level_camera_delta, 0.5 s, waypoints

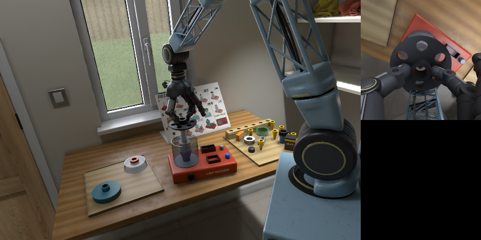R -35 419 983, 0 100 0, 76 0 65, 33, tips 0 -30 176, 30 98 176, 0 27 177, -30 98 176. Base. Camera 699, -4 40 92, 99 10 0

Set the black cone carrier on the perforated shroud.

R500550501500496501485t500509498i500500500m500487496r500500500 B500500500
